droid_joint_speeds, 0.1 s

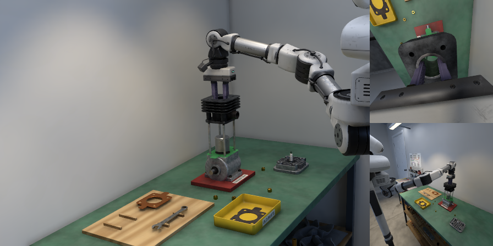R joints 56 110 -88 55 -75 103 -89, 807 -291 314, 0 -1 -100, 100 -1 0, 31. Torso joints 661. Base. Camera -61 1241 680, 54 -80 -25, -84 -55 -6

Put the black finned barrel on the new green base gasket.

[0.00, 0.00, 0.00, 0.00, 0.00, 0.00, 0.00, 0.59, 0.000, 0.000, 0.000, 0.00]
